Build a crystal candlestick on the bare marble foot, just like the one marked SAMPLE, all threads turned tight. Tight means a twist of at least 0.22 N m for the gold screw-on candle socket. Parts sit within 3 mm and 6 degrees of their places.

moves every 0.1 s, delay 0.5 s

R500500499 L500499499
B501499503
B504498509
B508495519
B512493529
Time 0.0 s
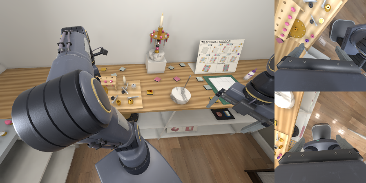C549 R581586291500600500559500419110e565532215 L447594342500600500559500420110e476531269 E553550

B516491538
B520489546
B523487554
B526485561
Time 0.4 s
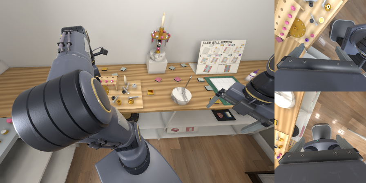C549 R581586291500600500559500419110e566532215 L447594342500600500559500420110e476531269 E553550

B529484567
B532483574
B532483576
B534482580
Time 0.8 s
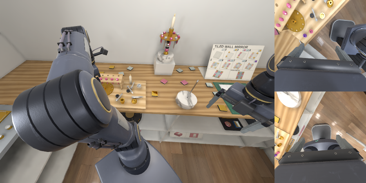C549 R581586291500600500559500419110e565532215 L447594342500600500559500420110e476531270 E553550

B534482579
B536482582
B535482581
B534482579
